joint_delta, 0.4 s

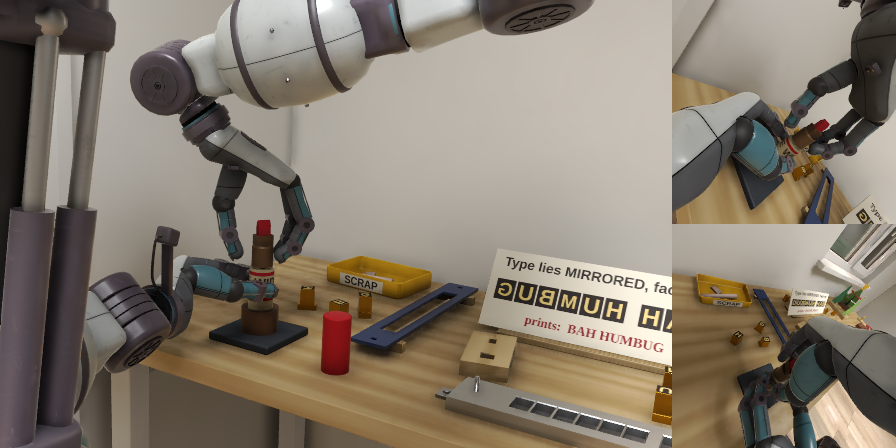R joints 86 -2 -108 94 63 -108 156, 516 181 130, 0 1 -100, 54 -84 -1, 40, tips 21 28 153, 34 89 154, 9 88 154. L joints -20 0 -1 116 -41 -9 125, 510 181 77, 83 -53 -17, -53 -85 1, 27, tips 21 -33 153, 30 -80 155, 5 -81 155. Torso joints 568. Base. Camera -330 -309 366, 90 40 -20, 41 -91 5

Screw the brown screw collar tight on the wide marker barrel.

R559571429638316704186501t500499500i500500500m500500500 L500500499499500499500485t502476493i500519494m501510496 B500500500
